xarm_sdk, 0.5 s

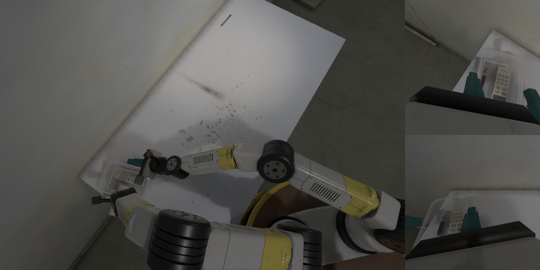R 496 659 74, 36 77 -53, 91 -42 1, 0. L 354 735 74, 18 40 -90, 91 -41 -1, 0. Camera 213 405 1071, 33 -7 -94, -19 -98 0
right.set_servo_cartesian([496.5, 658.9, 74.4, 179.1, -57.9, 65.9])
right.set_gripper_position(0)
left.set_servo_cartesian([353.7, 735.0, 74.3, -179.7, -26.0, 65.5])
left.set_gripper_position(0)

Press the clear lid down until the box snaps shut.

right.set_servo_cartesian([502.0, 656.0, 69.7, 179.4, -58.0, 65.8])
left.set_servo_cartesian([347.6, 737.2, 69.3, -179.8, -26.0, 65.5])
left.set_gripper_position(3)
